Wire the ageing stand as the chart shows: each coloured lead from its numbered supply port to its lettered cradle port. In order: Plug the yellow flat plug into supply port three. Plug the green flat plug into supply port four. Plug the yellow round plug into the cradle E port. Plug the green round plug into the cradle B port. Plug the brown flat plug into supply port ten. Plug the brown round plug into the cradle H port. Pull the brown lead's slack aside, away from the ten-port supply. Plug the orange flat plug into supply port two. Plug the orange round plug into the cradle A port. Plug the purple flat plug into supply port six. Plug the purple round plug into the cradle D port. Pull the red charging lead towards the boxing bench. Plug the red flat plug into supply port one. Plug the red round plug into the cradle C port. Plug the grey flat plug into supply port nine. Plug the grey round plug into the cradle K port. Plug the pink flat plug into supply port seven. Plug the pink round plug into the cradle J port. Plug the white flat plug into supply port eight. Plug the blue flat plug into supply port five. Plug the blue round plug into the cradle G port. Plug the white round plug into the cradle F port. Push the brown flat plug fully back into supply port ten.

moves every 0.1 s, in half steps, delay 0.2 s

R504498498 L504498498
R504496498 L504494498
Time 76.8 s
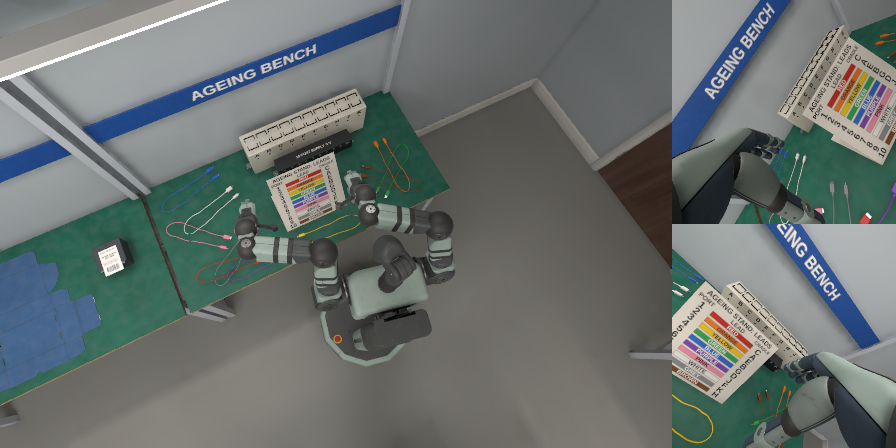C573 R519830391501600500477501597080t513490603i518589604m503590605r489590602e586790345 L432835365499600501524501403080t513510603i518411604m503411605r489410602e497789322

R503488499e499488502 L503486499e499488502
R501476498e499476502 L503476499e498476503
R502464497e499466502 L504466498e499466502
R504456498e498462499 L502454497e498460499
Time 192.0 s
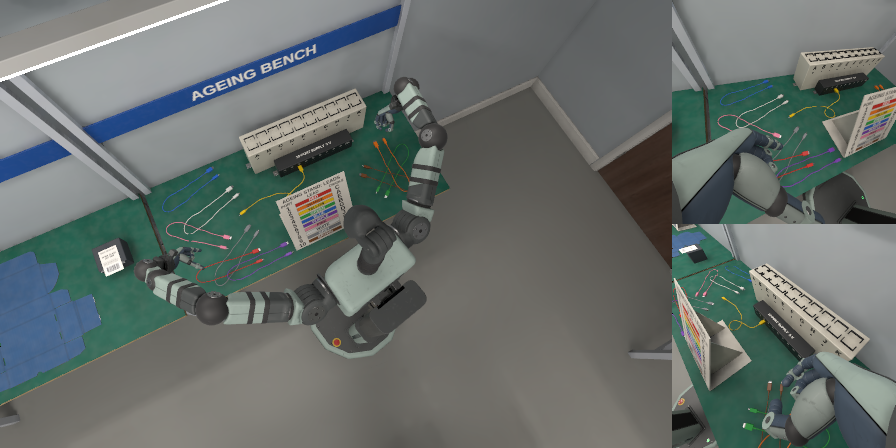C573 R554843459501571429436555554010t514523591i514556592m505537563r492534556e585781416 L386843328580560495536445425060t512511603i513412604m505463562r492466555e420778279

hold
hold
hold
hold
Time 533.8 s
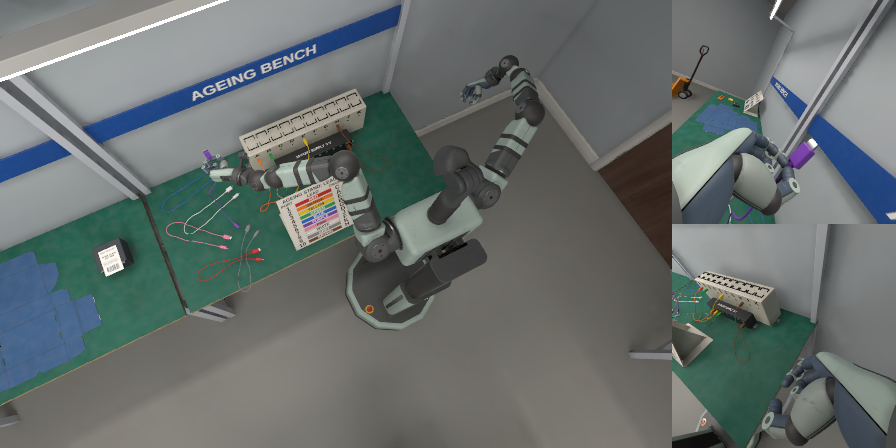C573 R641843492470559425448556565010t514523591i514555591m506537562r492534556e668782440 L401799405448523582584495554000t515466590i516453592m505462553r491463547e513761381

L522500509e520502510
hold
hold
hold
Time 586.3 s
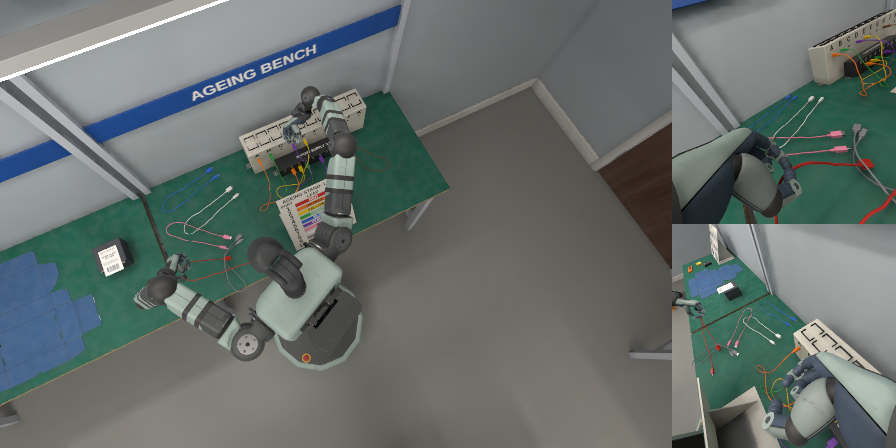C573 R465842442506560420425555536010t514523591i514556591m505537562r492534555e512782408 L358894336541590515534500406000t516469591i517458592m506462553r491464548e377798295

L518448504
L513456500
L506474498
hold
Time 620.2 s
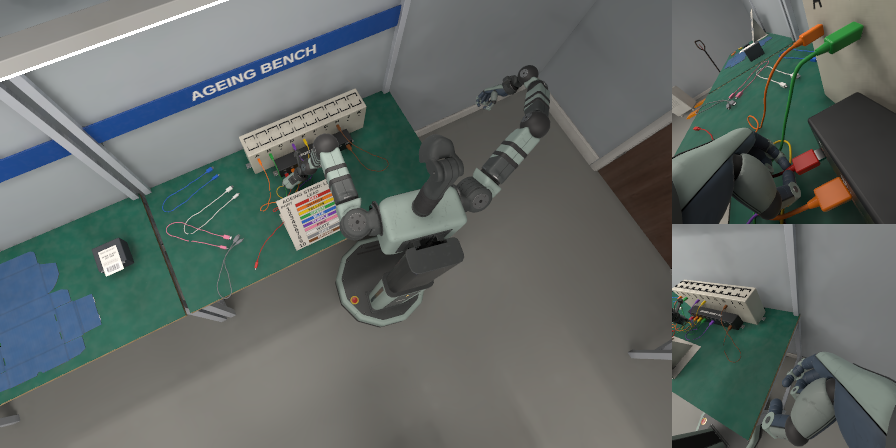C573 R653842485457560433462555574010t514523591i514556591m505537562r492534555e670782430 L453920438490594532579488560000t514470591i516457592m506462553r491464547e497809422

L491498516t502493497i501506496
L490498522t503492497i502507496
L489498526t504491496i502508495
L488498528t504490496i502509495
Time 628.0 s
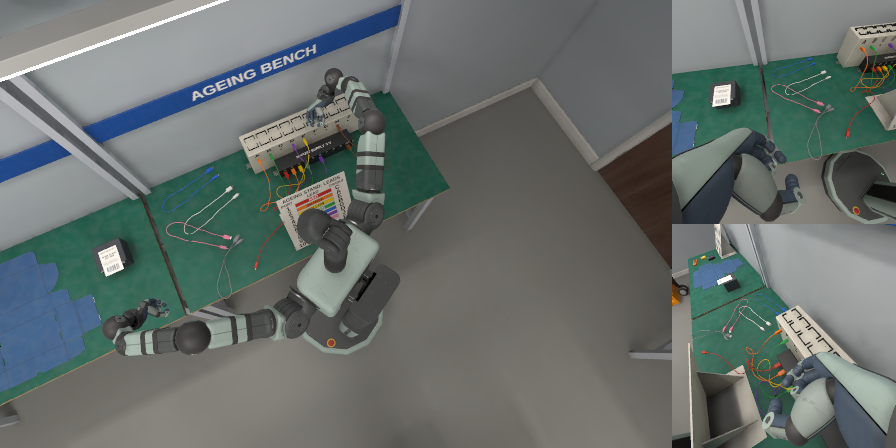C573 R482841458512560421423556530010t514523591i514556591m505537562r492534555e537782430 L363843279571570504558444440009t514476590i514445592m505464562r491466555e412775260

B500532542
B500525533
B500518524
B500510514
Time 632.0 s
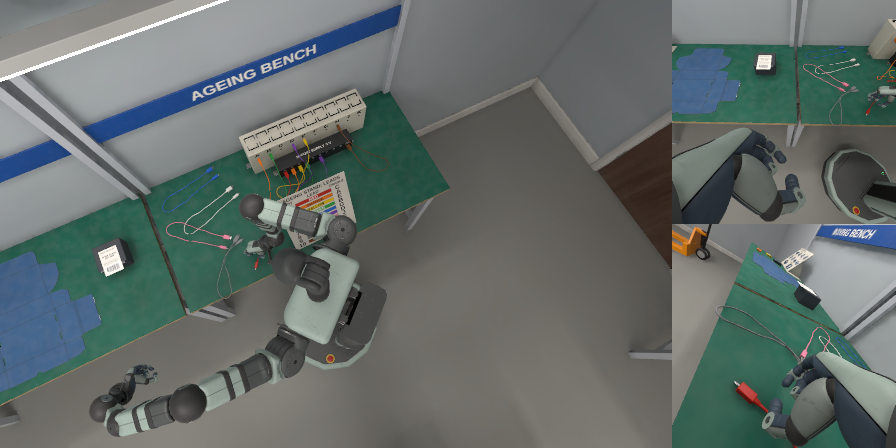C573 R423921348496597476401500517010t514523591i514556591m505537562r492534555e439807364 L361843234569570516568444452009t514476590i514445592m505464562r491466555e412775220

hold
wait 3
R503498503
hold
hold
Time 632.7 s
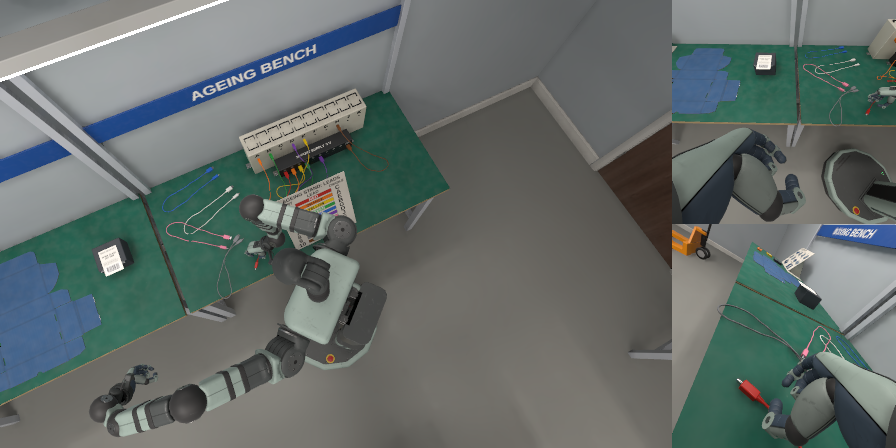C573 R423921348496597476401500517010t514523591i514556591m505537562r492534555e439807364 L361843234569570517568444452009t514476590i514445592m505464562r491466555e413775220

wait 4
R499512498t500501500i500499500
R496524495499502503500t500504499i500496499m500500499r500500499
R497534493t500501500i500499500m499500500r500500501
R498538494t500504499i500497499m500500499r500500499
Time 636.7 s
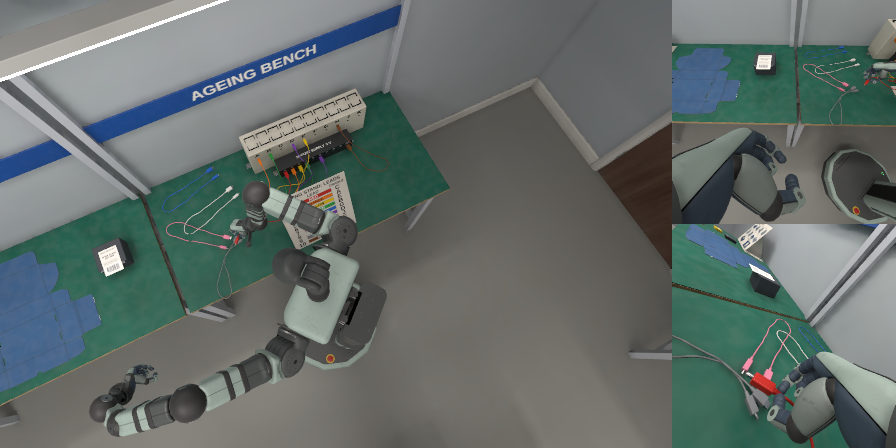C573 R403905373488597479413500550000t514530590i516543592m505538553r492535547e445789371 L361843234569570517568444452009t514476590i514445592m505464562r491466555e413775220

R495428576502564499500t501506497i501494496
R502434571501566497500t502507497i502493496r500501500
R507440567501566497500t502508496i502492495
R513448566502564499500t502509496
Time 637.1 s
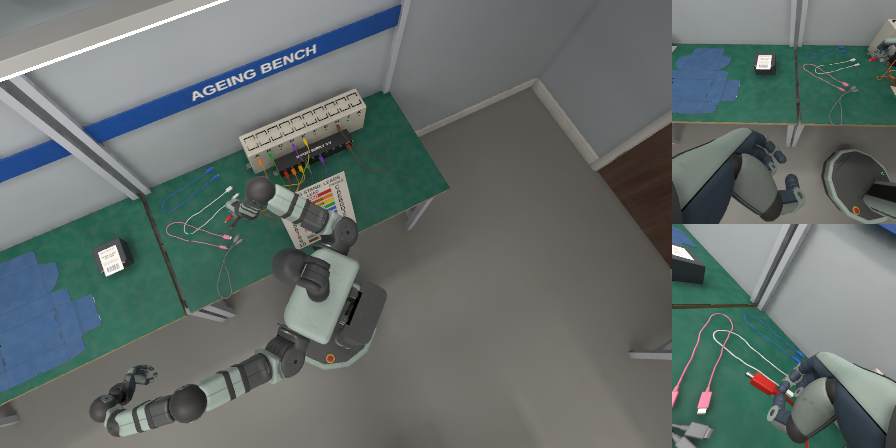C573 R401888391481597488447500585000t514530590i516543592m505538553r492536547e450777367 L361843234569570517568444452009t514476590i514445592m505464562r491466555e413775220

R518454564502564499500t502510495i501491494
R523458560501564497500r500500499
R529460557499564498500
R533466558499564498500
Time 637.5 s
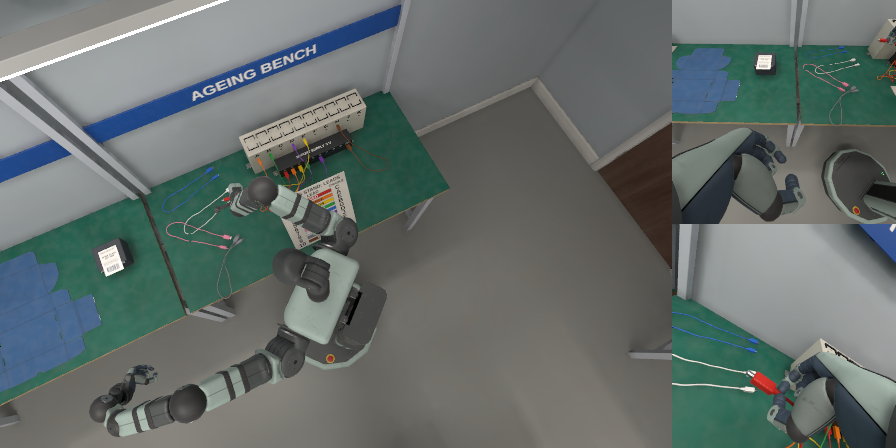C573 R403879404478598498487499599000t514531590i516543592m505538553r492536547e452774366 L361843234569570517568444452009t514476590i514445592m505464562r491466555e413775220

R538472558499564498500t502509496i502492495
R541478556499564498500t502508496
R548484558498564496500t501505498i501495497
R557492558498564496500
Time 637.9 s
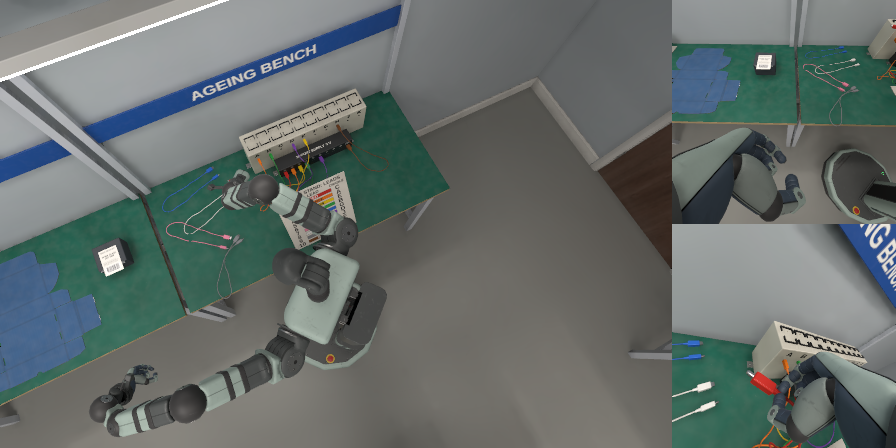C573 R410872416481598508536500593000t514531590i516543592m505538553r492536546e452774367 L361843234569570517568444452009t514476590i514445592m505464562r491466555e413775220

R569504560499564498500r500500501
R576516561499562498500
R586532559499554498500
R591548555497546499500
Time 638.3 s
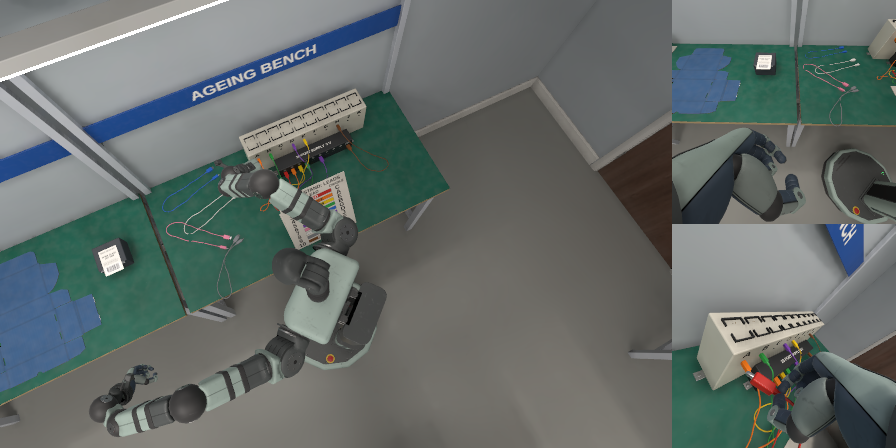C573 R423871430488598515576499565000t514530590i516543592m505538553r492536547e452779374 L361843234569570517568444452009t514476590i514445592m505464562r491466555e413775220

R592562548500534500500
R589570540500520500500
R581574531500512500500
R571572524500510500500
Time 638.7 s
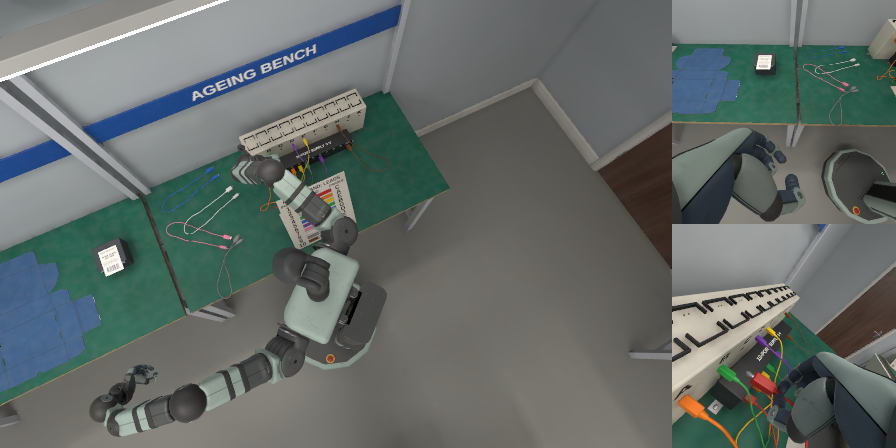C573 R443883441494598517593499538000t514530590i516543592m505538553r492536547e455787387 L361843234569570517568444452009t514476590i514445592m505464562r491466555e413775220

R555560516500508500500
R539544510
R521524504500502500500
hold
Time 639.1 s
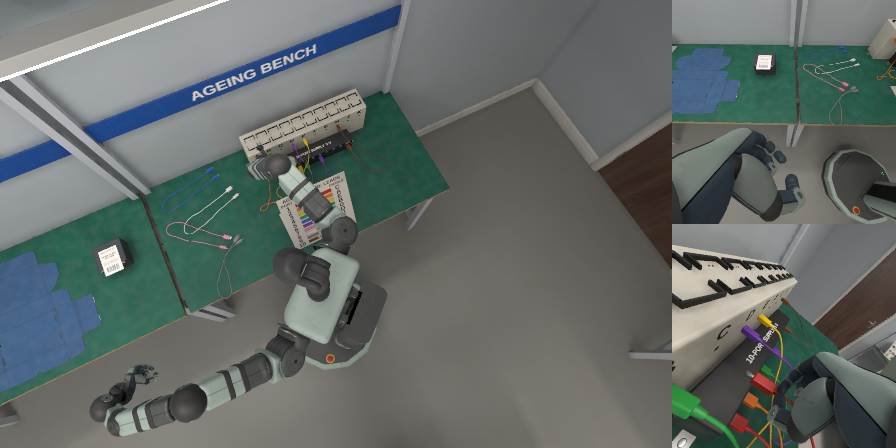C573 R457897446495598518595499531000t514530590i516543592m505538553r492536547e459796396 L361843234569570517568444452009t514476590i514445592m505464562r491466555e413775220

hold
hold
hold
hold
hold
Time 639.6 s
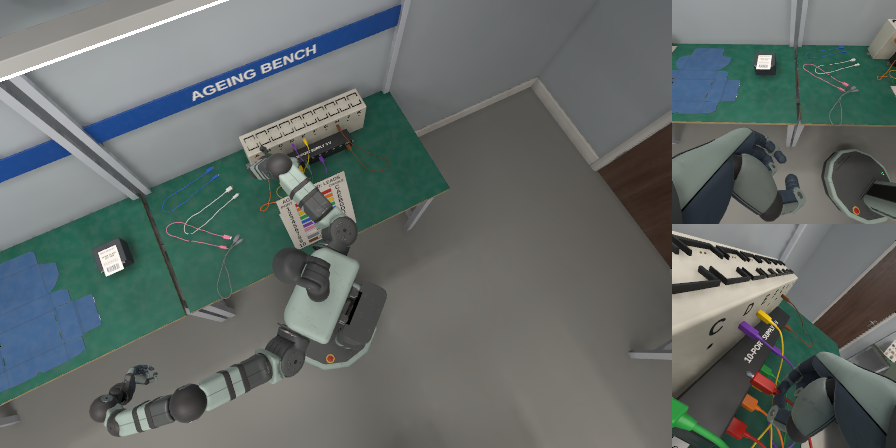C573 R458899446496598518595499530000t514530590i516543592m505538553r492536547e460798398 L361843234569570517568444452009t514476590i514445592m505464562r491466555e412775220

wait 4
R497498508
R492498517
R491498519503500501500
R492496521
R492496521503498501500
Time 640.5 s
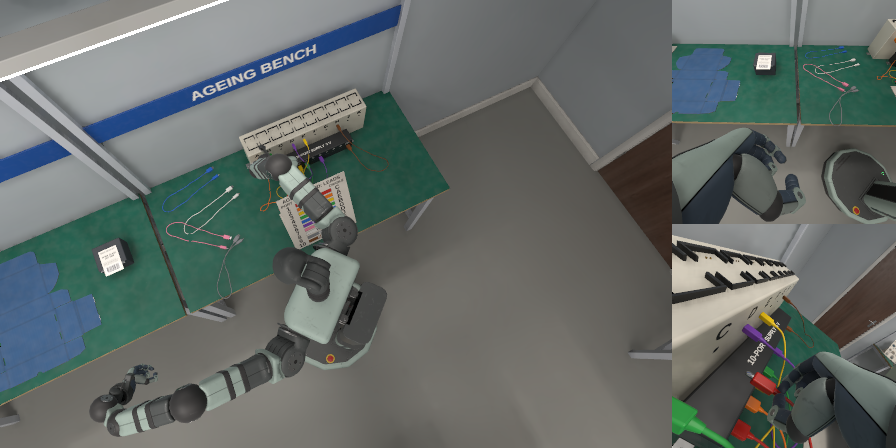C573 R457899449496598518595499530000t514530590i516543592m505538553r492536547e459800397 L361843234569570517568444452009t514476590i514445592m505464562r491466555e412775220

R492496521
R493498520502500499500
R493498520
R495500515
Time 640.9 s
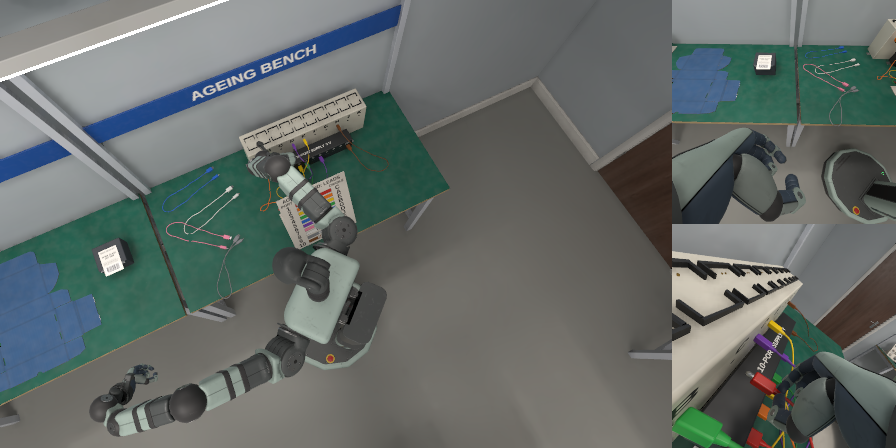C573 R454898454495598520595498531000t514530590i516543592m505538553r492536547e458803397 L361843234569570517568444452009t514476590i514445592m505464562r491466555e413775220

R496500510
R498498510
R498498512
R495498515
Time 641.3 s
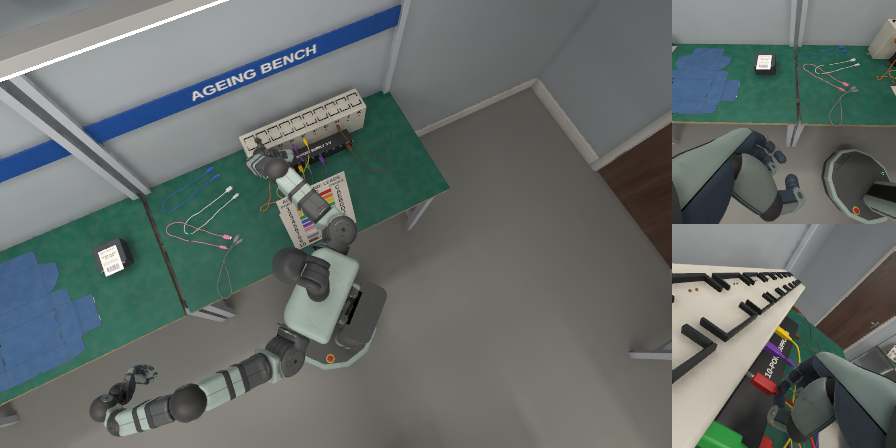C573 R453899456496598520595498531000t514530590i516543592m505538553r492536547e457805397 L361843234569570517568444452009t514476590i514445592m505464562r491466555e413775220

R491496519t502506497i501493496
R488498523t503507496i502492495
R489500524t504508496
R490498522t504509496i502491494r500500499
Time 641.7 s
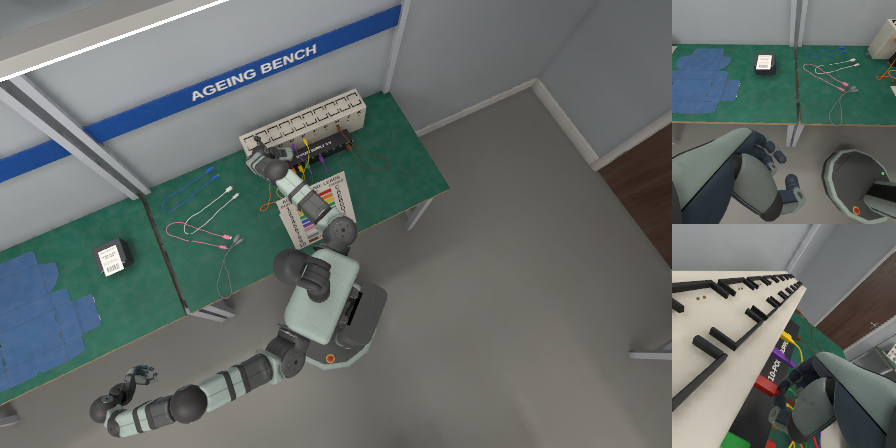C573 R452898458496598520595498531000t512531590i516544592m505538553r492536547e457807397 L361843234569570517568445452009t514476590i514445592m505464562r491466555e412775220

R495498513t504510495i502490493
R498496505
R503498497
R507498491i502489493
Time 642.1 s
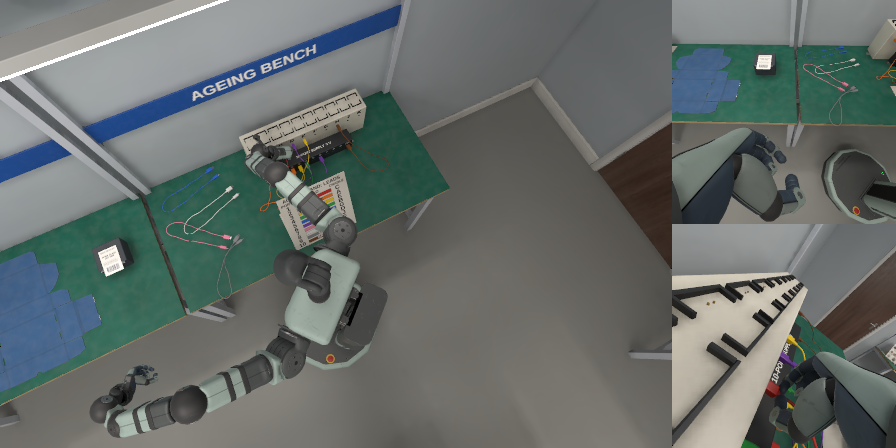C573 R451898460496598519595498531000t512531590i516544592m505538553r492536547e456810396 L361843234569570517568445452009t514476590i514445592m505464562r491466555e412775220

R510498487
R508498488t502509495i501491494
Rt502510495i502491494
Rt502511494i502490494
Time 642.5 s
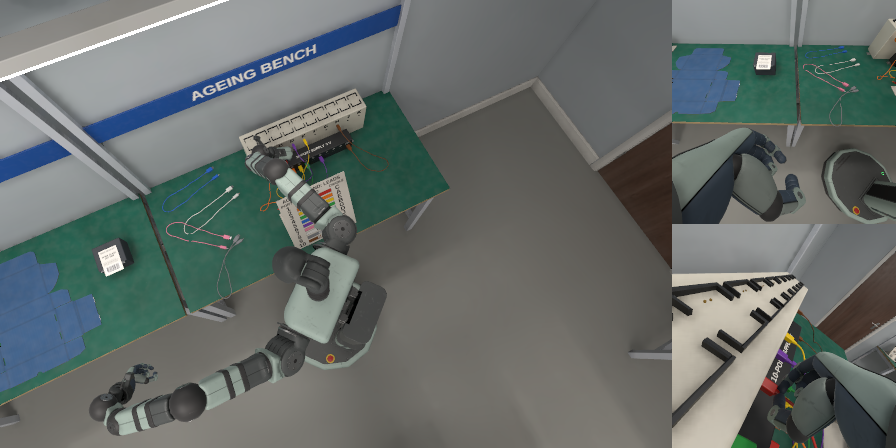C573 R451899459495598520595498531000t514530591i516543592m505538553r492536546e457807397 L360843235569570516568444452009t514476590i514445592m505464562r491466555e412775220

hold
R503498497500500500500
hold
hold
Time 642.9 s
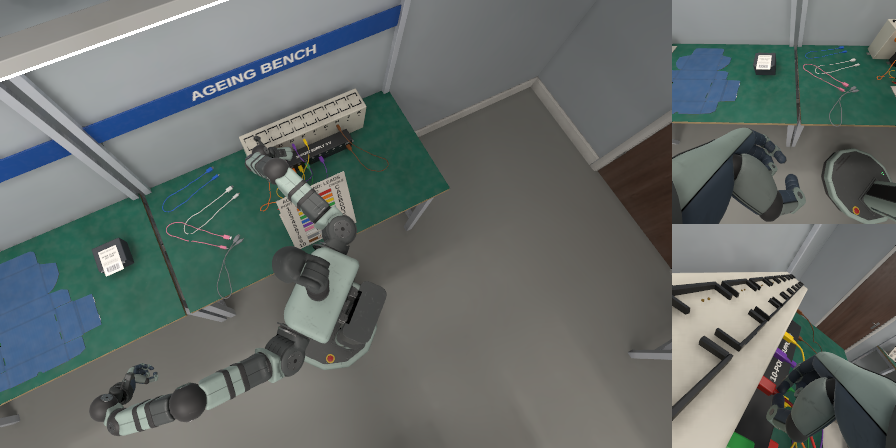C573 R451898459495598520595498531000t515530591i516542592m505538553r492536546e457806397 L361843235569570516568444452009t514476590i514445592m505464562r491466555e413775220

hold
R504498498
hold
hold
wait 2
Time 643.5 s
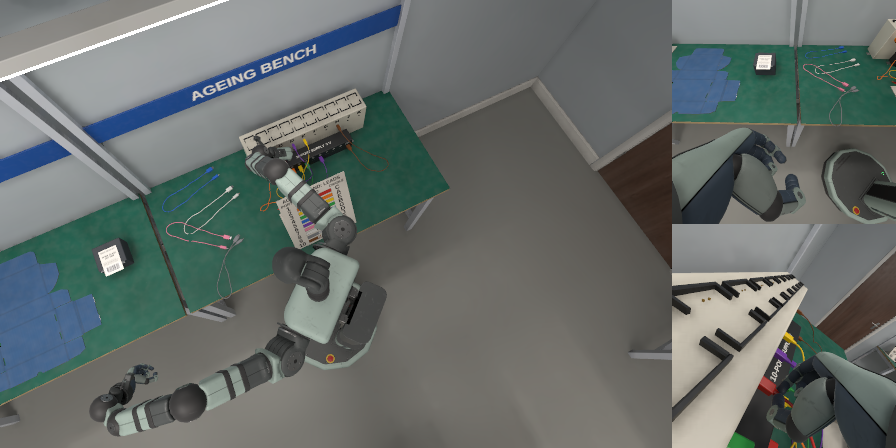C573 R451898459495598520595498531000t514530591i516542592m505538553r492536547e457807397 L361843234569570516568444452009t514476590i514445592m505464562r491466555e413775220

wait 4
Rt501511494i502492494r500500501
Rt501504497i501499497m500499504r500499504
Rt500497499i499509499m500498505r500498506
Rt500493500i498512500m500499508r500499506
R502498499t500492501i498512501r500499505
Rt500495500i499506501m500501504
Rr500499502
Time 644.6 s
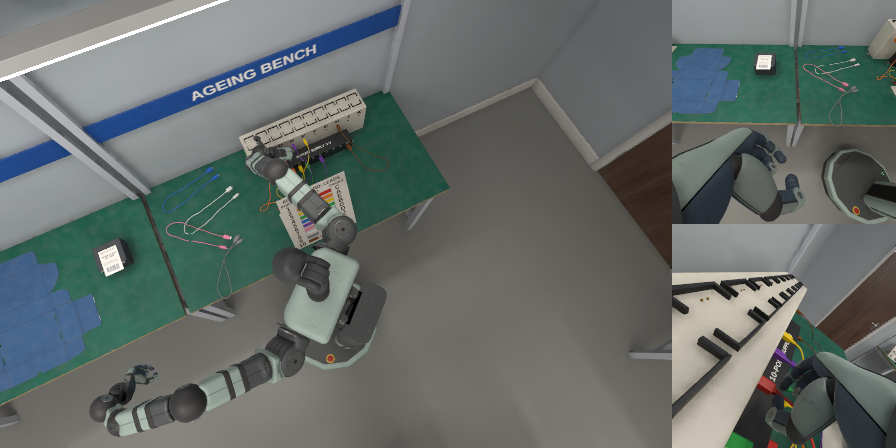C573 R452898458495598520595498531005t514526591i515552591m506536559r492535553e457807397 L361843234569570517568444452009t514476590i514445592m505464562r491466555e413775220

Rm500500501
R507490491
R513472470500502500500
R514456446500510500500
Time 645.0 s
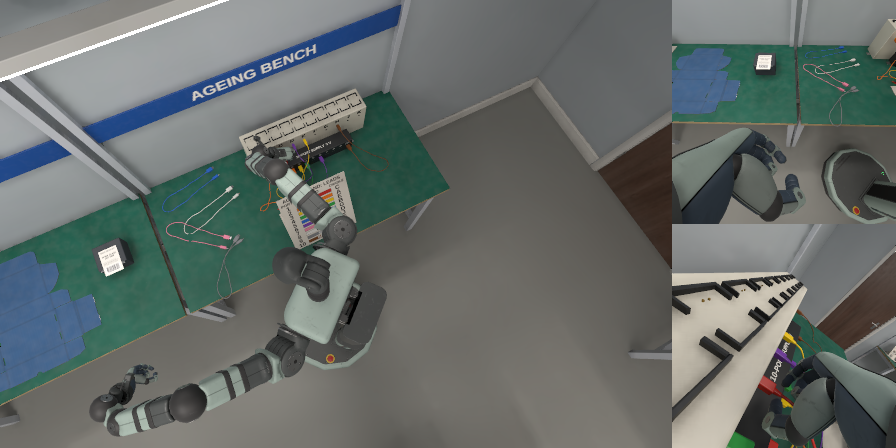C573 R452898458495598520595498531010t514523590i514556592m505537562r492534555e457805397 L361843235569570516568444452009t514476590i514445592m505464562r491466555e413775220

R509450424501520502500
R498460409502528504500
R487478408503534501500
R481494419503532501500
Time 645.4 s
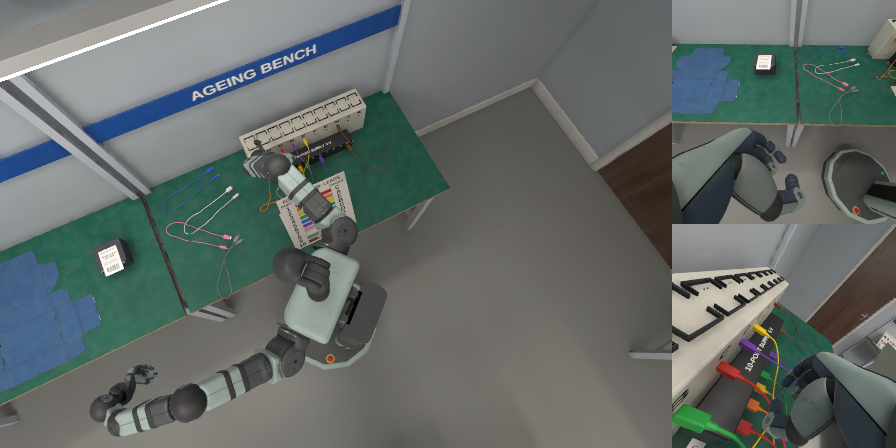C573 R453889445496598522598499521010t514523590i514556592m505536562r492534555e459795395 L361843234569570517568444452009t514476590i514445592m505464562r491466555e413775220

R485504439503524501500
R491506463500516500500
hold
R503502497
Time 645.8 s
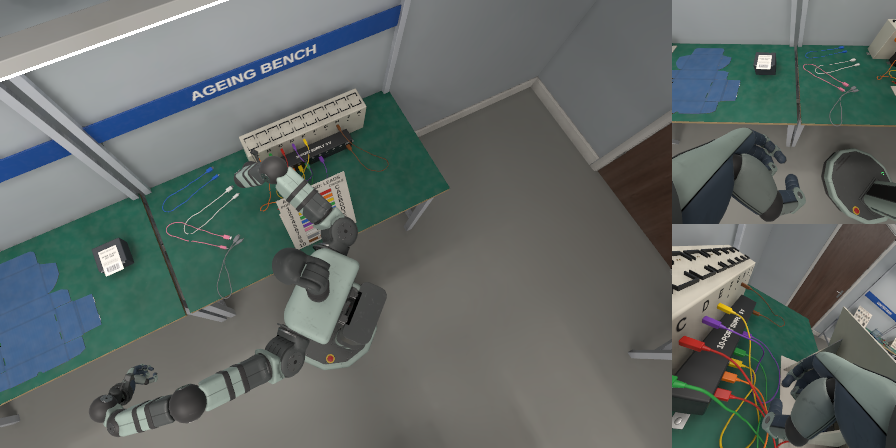C573 R450888429500597525600500500010t514523590i514556592m506536562r492534555e457791391 L360843234569570517568444452009t514476590i514445592m505464562r491466555e412775220

R504500500
hold
hold
hold
B505503502
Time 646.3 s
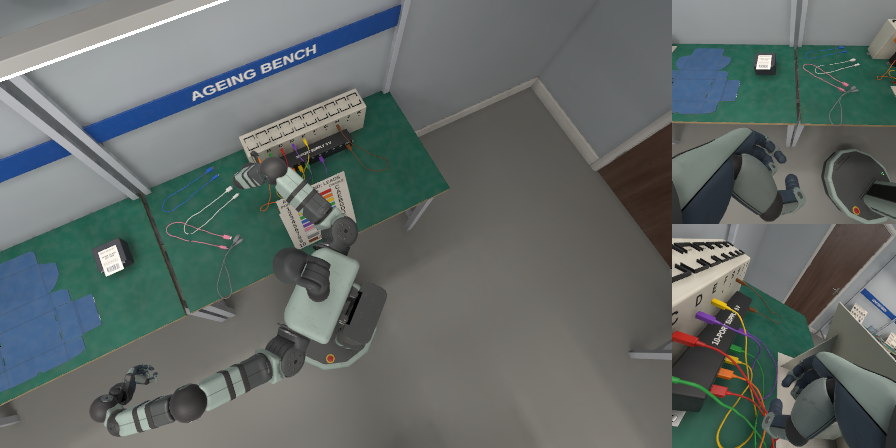C573 R449888428501597524600500499010t514523590i514556592m506536562r492534555e456792391 L361843234569570517568444452009t514476590i514445592m505464562r491466555e413775220

B514507505
B525512509
B534517512
B540521514
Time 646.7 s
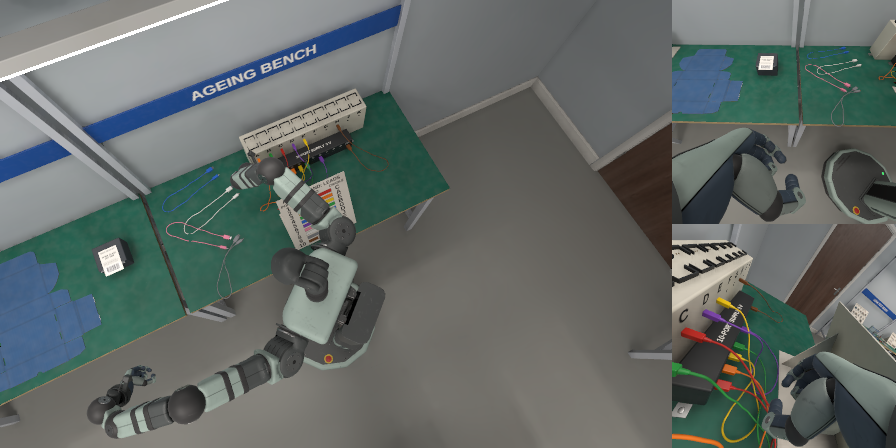C573 R445888428500597524600500500010t514523590i514556592m505536562r492534555e452792390 L358842233569571517569445453009t514476590i514445592m505464562r491466555e410775219

B543522515
B544522516
B541521515
B535518513
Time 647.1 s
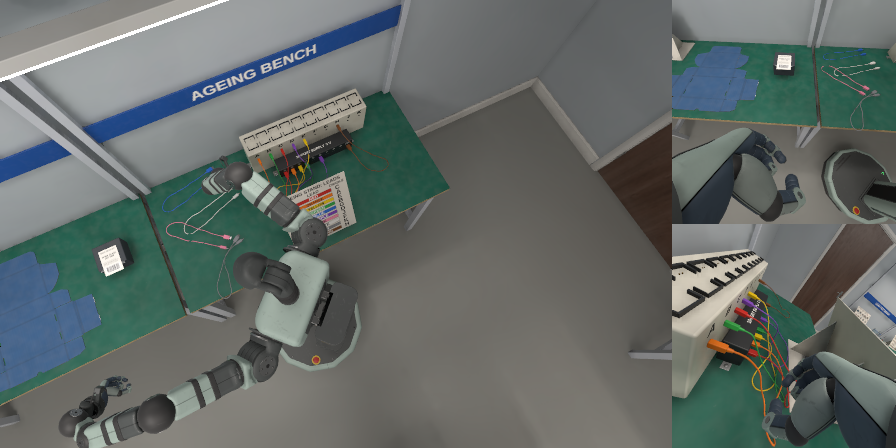C573 R413889422499597524600499505010t514523590i514556592m505536562r492534555e422792385 L336844223568570521570444456009t514476590i514445592m505464562r491466555e389775212

B527514510
B518509506
hold
hold
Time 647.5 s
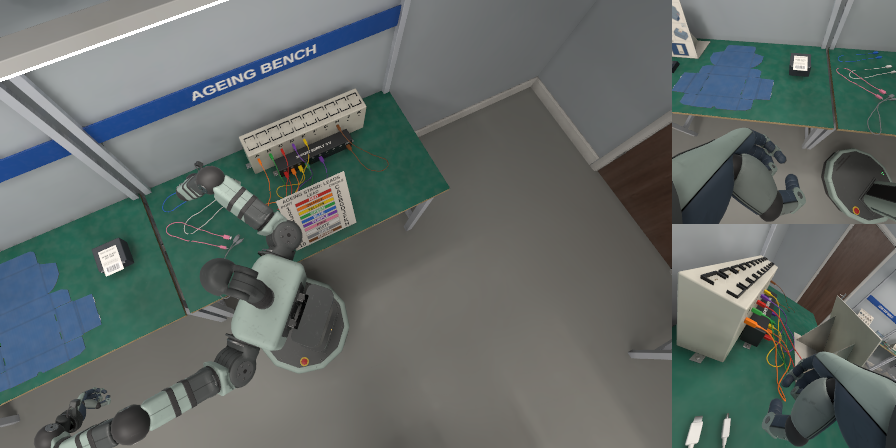C573 R396888418499597524600499508010t514523590i514556592m506536562r492534555e408791382 L325844217568570523572444458009t514476590i514445592m505464562r491466555e380774208

hold
hold
hold
hold
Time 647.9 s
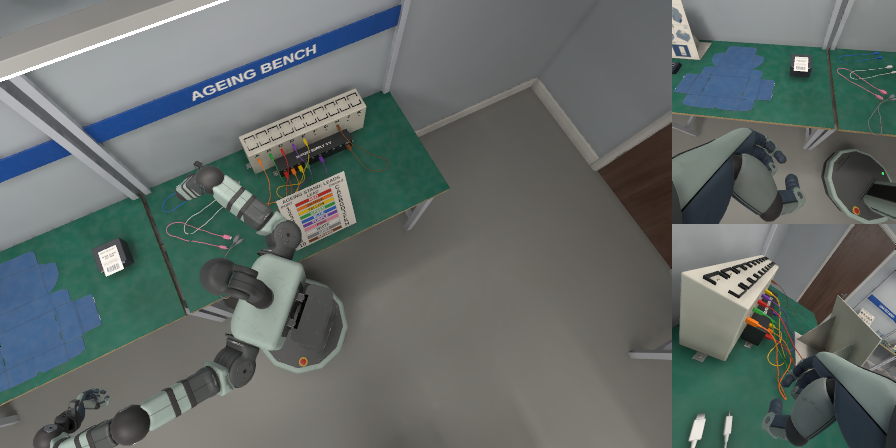C573 R396888419498597524600500508010t514523590i514556592m505536562r492534555e406791382 L326842217567571523572445458009t514476590i514445592m505464562r491466555e378774208

hold
hold
hold
hold
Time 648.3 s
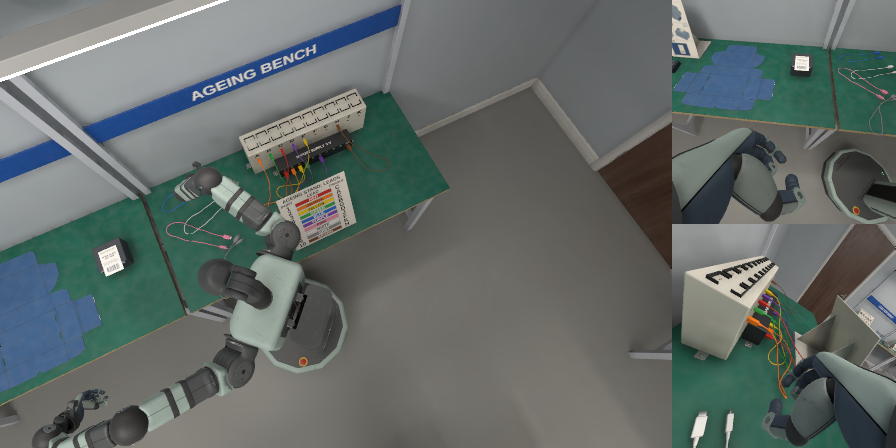C573 R395888418499597524600500508010t514523590i514556592m505536562r492534555e405792382 L325843217568570523572444458009t514476590i514445592m505464562r491466555e378775208

R494494475500502500500t500501500i500499500
R479492446500504500500t500502499i500497499
R462500426500512500500t500501500i500499500
R451514419500526500500
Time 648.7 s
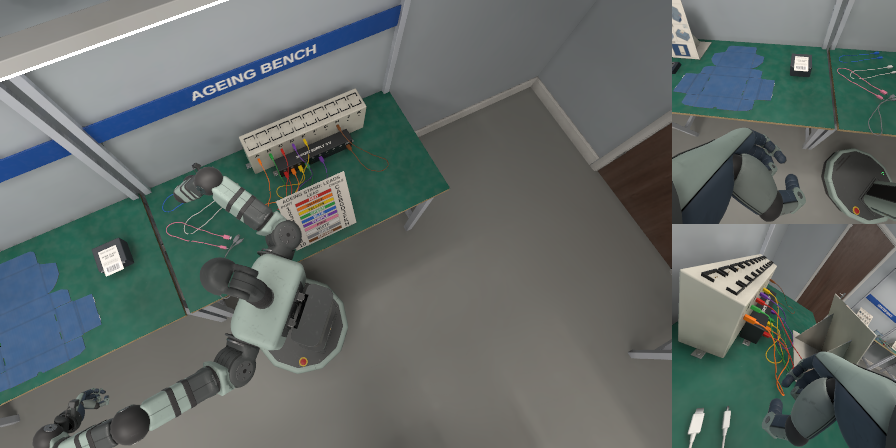C573 R394888415498597524600500507010t515523590i514555592m506536562r492534555e405791381 L325843217567570523572444459009t514476590i514445592m505464562r491466555e378775208

R445544434500544500500
R453576450500556500500
R478594452498554501500
R508594445498544501500
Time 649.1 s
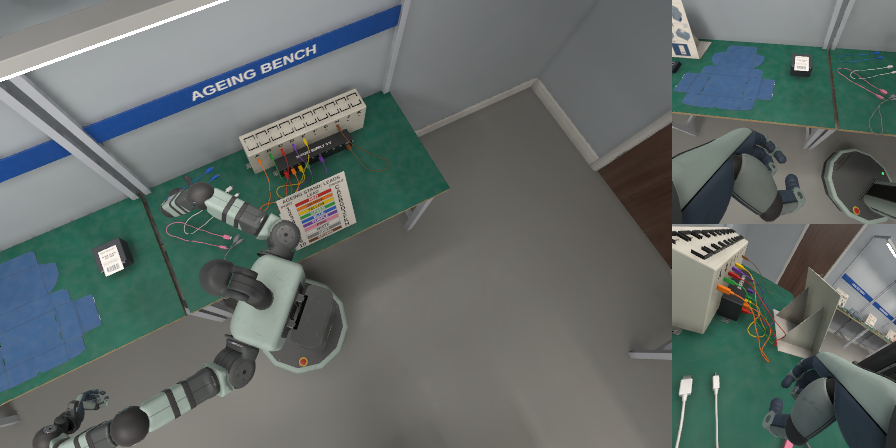C573 R381897397506597524597500476008t515524590i515554592m506536562r492534555e395807370 L325843217567570523572444458009t514476590i514445592m505464562r491466555e378775208

R535578432500532500500
R552560420501520502500
R555542415501510502500
R550530421
